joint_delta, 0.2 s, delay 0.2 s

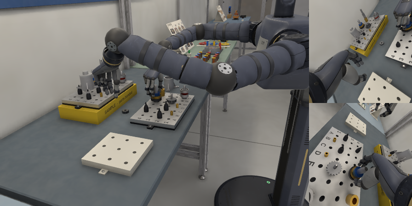R joints 89 29 -96 90 88 -47 1, 577 -13 71, -1 0 -100, 51 86 0, 45, tips 15 18 124, 24 77 125, 6 77 125, -10 41 59, -22 40 53. L joints 81 38 -52 56 85 -81 -33, 690 300 191, 0 0 -100, -70 71 0, 31, tips 15 -23 124, 24 -69 125, 6 -70 125, -10 -40 66, -22 -39 59. Torso joints 670. Base. Camera 425 1098 504, 13 -91 -40, -99 -12 -4

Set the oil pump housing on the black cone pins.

R522511522516509467517517t500489500i500510500m500510500r500499506l500499506 L483505500511500513499500t500500500m500500500r500500499l500500500 T514 B500500500
